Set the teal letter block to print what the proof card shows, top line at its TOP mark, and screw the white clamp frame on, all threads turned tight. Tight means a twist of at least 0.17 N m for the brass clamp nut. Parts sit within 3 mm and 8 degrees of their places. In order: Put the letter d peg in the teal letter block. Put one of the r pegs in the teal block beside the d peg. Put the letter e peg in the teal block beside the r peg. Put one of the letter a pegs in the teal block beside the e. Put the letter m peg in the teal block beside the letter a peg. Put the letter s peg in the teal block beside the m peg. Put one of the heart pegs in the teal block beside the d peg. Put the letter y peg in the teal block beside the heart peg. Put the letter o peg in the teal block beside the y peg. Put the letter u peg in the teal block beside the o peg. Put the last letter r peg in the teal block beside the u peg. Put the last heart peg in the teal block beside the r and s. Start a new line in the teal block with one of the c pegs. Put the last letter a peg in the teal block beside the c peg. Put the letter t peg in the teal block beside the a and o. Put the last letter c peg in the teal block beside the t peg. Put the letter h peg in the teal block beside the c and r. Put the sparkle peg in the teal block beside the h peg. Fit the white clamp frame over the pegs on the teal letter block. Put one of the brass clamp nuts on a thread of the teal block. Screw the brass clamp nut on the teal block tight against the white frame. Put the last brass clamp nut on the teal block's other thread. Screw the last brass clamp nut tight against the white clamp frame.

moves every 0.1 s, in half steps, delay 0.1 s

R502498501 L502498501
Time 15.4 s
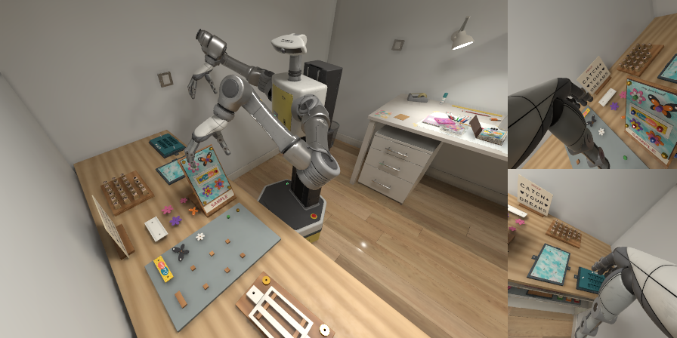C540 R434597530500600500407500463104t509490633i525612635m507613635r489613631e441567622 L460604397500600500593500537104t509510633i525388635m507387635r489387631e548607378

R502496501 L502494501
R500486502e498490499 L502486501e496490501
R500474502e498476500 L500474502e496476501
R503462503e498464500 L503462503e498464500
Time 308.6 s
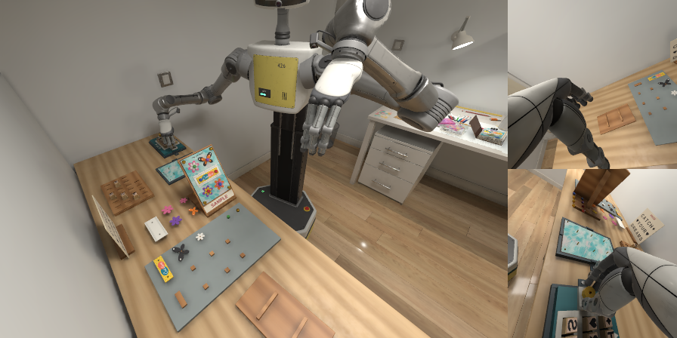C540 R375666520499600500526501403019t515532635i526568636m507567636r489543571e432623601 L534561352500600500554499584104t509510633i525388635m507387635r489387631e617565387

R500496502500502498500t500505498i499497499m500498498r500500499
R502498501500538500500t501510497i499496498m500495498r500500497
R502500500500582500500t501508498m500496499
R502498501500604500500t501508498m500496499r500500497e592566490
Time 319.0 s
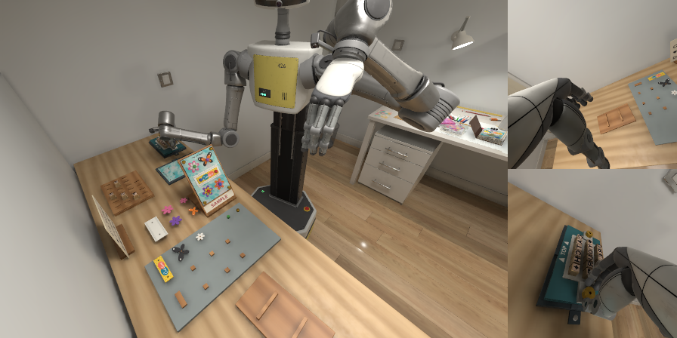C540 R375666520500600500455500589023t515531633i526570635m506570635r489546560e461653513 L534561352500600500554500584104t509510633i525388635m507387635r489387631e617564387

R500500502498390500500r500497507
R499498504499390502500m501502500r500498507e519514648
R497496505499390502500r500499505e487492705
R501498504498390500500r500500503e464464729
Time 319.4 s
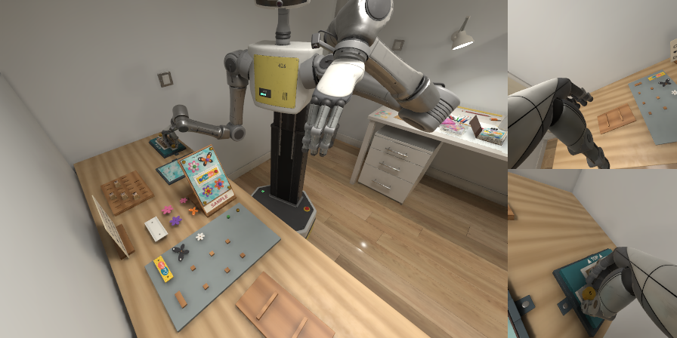C540 R375666520500600502404499528031t515527634i526574635m507574635r489543568e468659540 L535561352500600501554499584104t509510633i525388635m507387635r489387631e617564387

R503500505495388497500r500500502
R503500503495388497500e460434662
R500496502496390499500
R500496502496390499500
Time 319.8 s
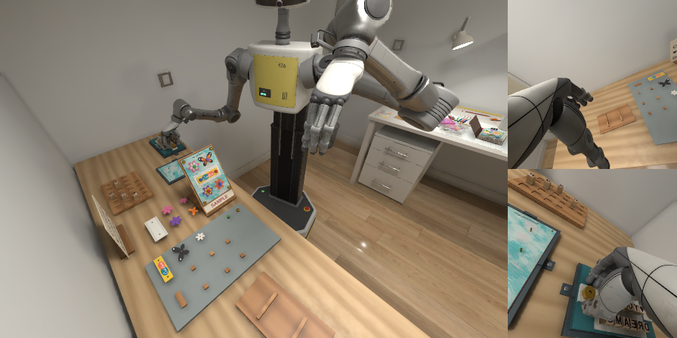C540 R375667520500600503415501447031t515527634i526574635m507575635r489543571e460649583 L534561352500600500554500584104t509510633i525388635m507387635r489387631e617564387

R501496504495390497500e419398599
R499496504495390497500t500502500
R497494503495390497500t501505500i500496500m500496500e399406534
R497494503495392497500t501506500i500493500m500493500
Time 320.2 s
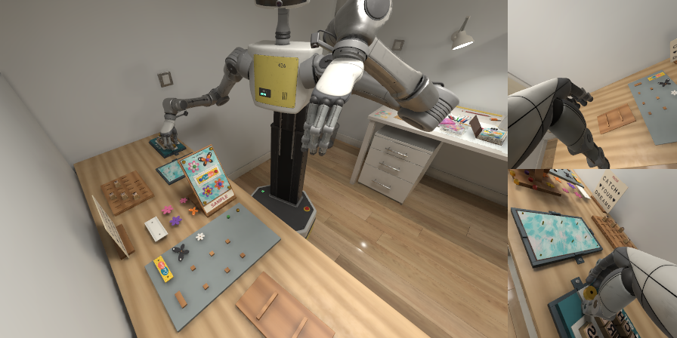C540 R376667521499600502482502402030t515528634i526574635m507575635r489543571e442627604 L534561352500600500554500584104t509510633i525388635m507387635r489387631e617564387

R498492500496424499500t501505500i500490500m500490500
R498492500498468499500t501505500i500495500m500495500
Rt500501500i499500500m499500500
Rt501506498i499499499m499499499
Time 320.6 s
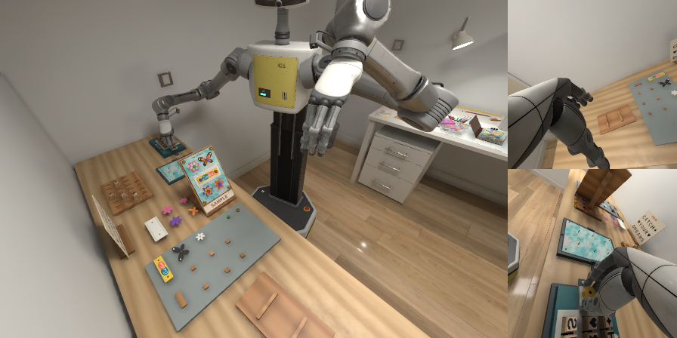C540 R375667520500600500526500404019t515532635i526567636m507568636r489543571e428616604 L534561352500600500554499584104t509510633i525388635m507387635r489387631e617564387

R502498501500534500500t501510497i499496499m500496498r500500497
R502500500500578500500t501512496i499495498m500494497e569546512
R502498500498602500500t501511497i499495498r500500497
R502498500499610502500t501511497i499494498r500500497e599588474
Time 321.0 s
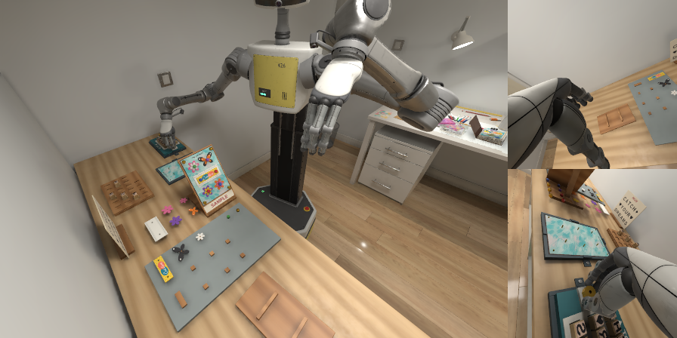C540 R375667521501600501489501401017t516534634i526567635m507568635r489543568e435620606 L534561352500600500554500584104t509510633i525388635m507387635r489387631e617564387

R502498500500610502500t500511497r500500497e596604438
R501496498500612502500t500511497r500501497
R501498498500612502500t500511497r500501497
R501498498500612502500t500511497i499495499m500495499r500501497
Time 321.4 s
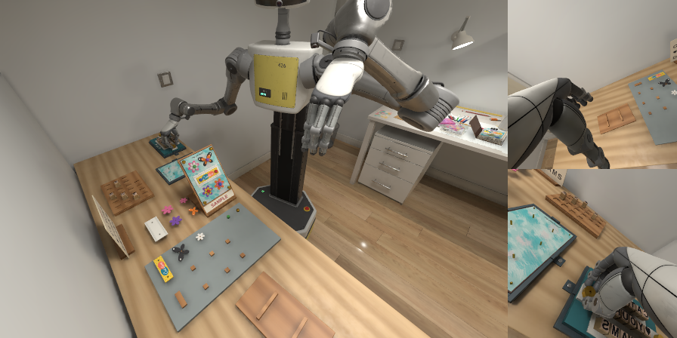C540 R375667520501600500419501441017t516533634i526567635m507567635r489544565e454640595 L534561352500600500554499584104t509510633i525388635m507387635r489387631e617564387

R501496498502610501500t500511497r500501497
R500498500504610501500t500511497
R500498500504612501500t500511497r500501498
R500498498502612500500t500511497m500495498r500502499
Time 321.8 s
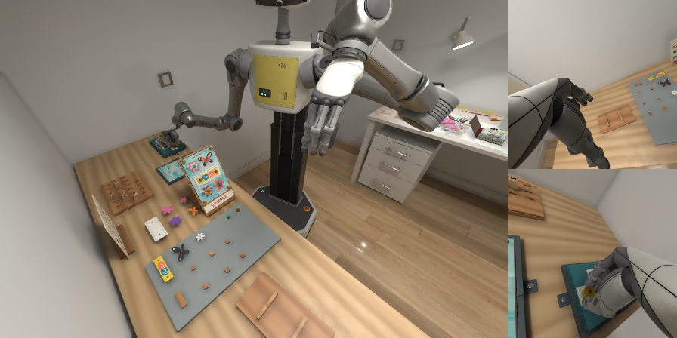C540 R375667520500600499402501519017t516533634i526567635m507567635r489545561e463655566 L534561352500600500554500584104t509510633i525388635m507387635r489387631e617564387

R500498498502610500500t500511497e471504361
R498498500504612499500t500510497
R496496501504612499500t500505499i500498499m500498499r500499500e472476324
R498496500502610500500t500501500i500501500m500501500e480456293
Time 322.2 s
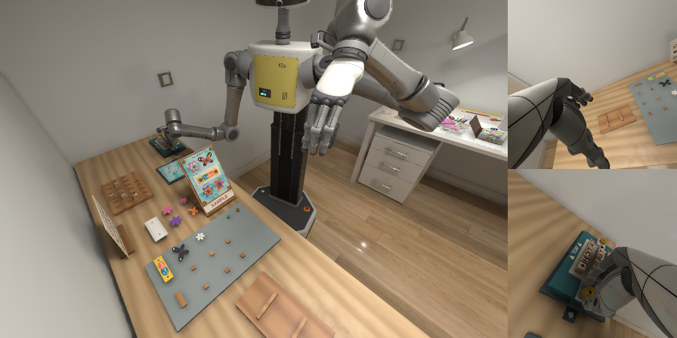C540 R375667521500600499449501586018t516532634i526566635m507567635r489547560e459657536 L534561352500600500554500584104t509510633i525388635m507387635r489387631e617564387

R503498497504576499500t500501500e483456352
R503500497504532499500i500502500m500501500
R502500501502508500500t500499500i500501500
Rt500498500i500502500m500501500
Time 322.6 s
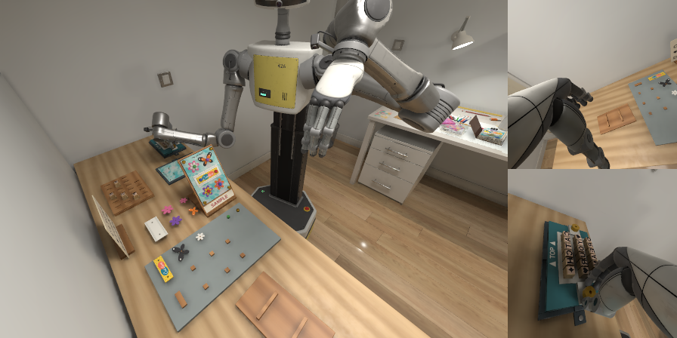C540 R375667520499600499491501600021t516532634i526568635m507570636r489546560e457650507 L534561352500600501554499584104t509510633i525388635m507387635r489387631e617564387

Rt499494499i500507500m500505499r500499502
Ri500506500m500505500r500499506
Rt499497500r500499506
R499498504500468500500r500499506e515514529
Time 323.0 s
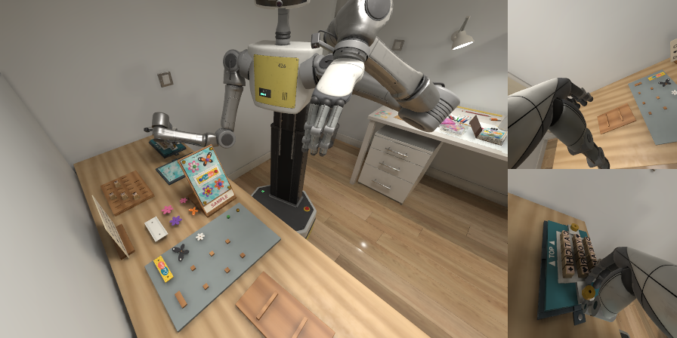C540 R375667520500600500491500600031t515527634i526575635m507574635r489544564e457650506 L534561352500600501554499584104t509510633i525388635m507387635r489387631e617564387

R501498504500422500500r500499505
R503498505500398500500e555538592
R503498503500390500500r500500502e546534616
R503500503498390500500r500500501
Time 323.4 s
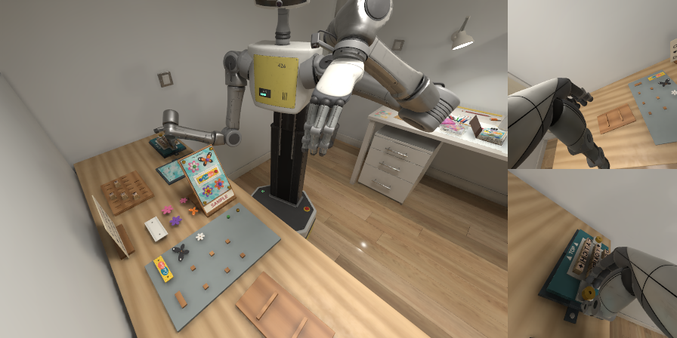C540 R375666520500600501438500579032t515527634i526575635m507575635r489543570e464655519 L535561352500600501554500584104t509510633i525388635m507387635r489387631e617564387

R499500504498390500500e519514650
R499498502499388502500e486494709
R501498504496388501500e466464730
R503500505495388497500e463444700
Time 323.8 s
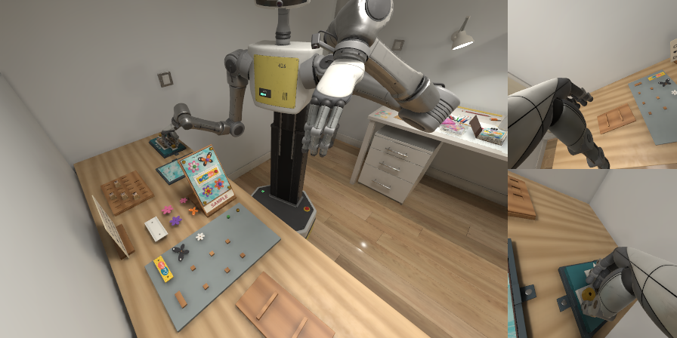C540 R375666520499600502400499507032t515527634i526575635m507575635r489543571e466658553 L534561352500600501554499584104t509510633i525388635m507387635r489387631e617564387

R505500505495388497500
R503498503496390499500
R500496502496390499500
R501496504496390499500e417396600
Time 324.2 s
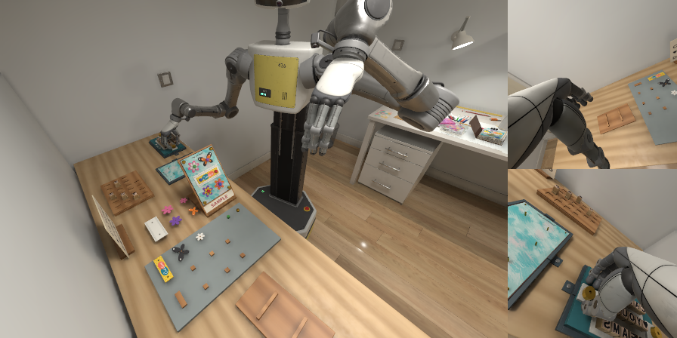C540 R376667520500600502428501431032t515527634i526575635m507575635r489543571e457644590 L534561352500600501554500584104t509510633i525388635m507387635r489387631e617564387

R499496504495390497500t500501500m500499500e407398567
R499496504495390497500t501504500i500496500m500495500
R499496502495392497500t501508500i500493500m500492500e398420504
R499494502496422499500t501505500i500490500m500494500
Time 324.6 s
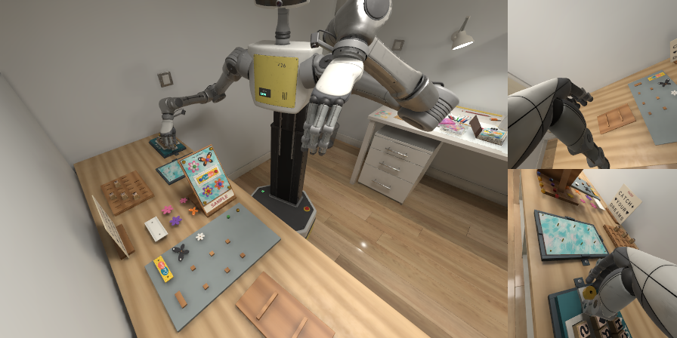C540 R375667521499600501502501400027t515529634i526573635m507572636r489543571e437622606 L534561352500600500554500584104t509510633i525388635m507387635r489387631e617564387

R500494500498466499500t501504500i500495500m500495500
Rt500501500m500499500
R502496501500502500500t500505498i499499499m500497498
R502498501500534500500t501510497i499497499m500496498r500500497
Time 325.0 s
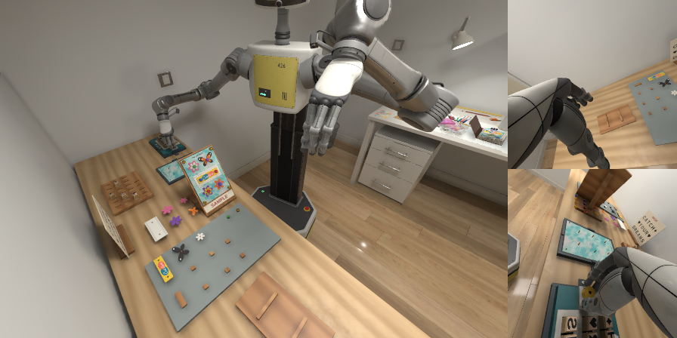C540 R375667520500600500527500404020t515531635i526567636m507568636r489543571e428616604 L534561352500600500554500584104t509510633i525388635m507387635r489387631e617564387

R502500501500578500500t501511497i499496499m500494498e567542515
R502498501500602500500t501511497r500500497e591568503
R504498501500610500500t501511497i499495498m499494498r500500497
R504498499500612502500t501511497r500500497e597600442
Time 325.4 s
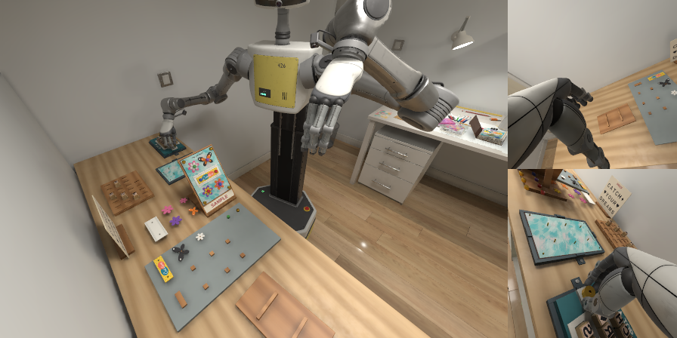C540 R375667521501600501470501405018t516533634i526568636m507568636r489543568e440624606 L534561352500600500554500584104t509510633i525388635m507387635r489387631e617564387

R501498498501612504500t501511497r500500497
R501498498500610502500t501511497r500501497
R502498500500610502500t501511497m500495498r500501497e554588364
R502498500502612501500t500511497r500501497
